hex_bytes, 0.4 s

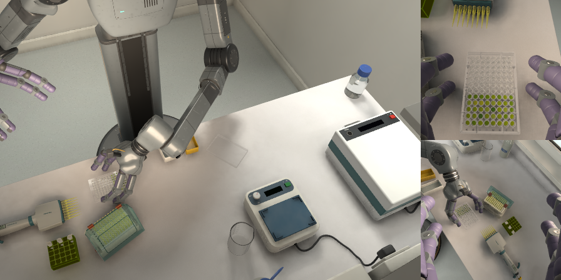R -412 737 590, 70 63 -34, -21 -27 -94, 151, tips 22 -87 176, 22 87 176, -22 87 176, -22 -87 176. L -276 1091 582, -64 72 -29, -41 0 91, 103, tips 22 61 176, 22 -61 176, -22 -64 175, -22 64 175. Camera 1123, 5 82 57, 100 -6 0

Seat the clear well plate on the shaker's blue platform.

80080080080080080000080080080080080080080080080080080080086D80173D8187FF7EE3B380087780080078E8018007A280980086280C
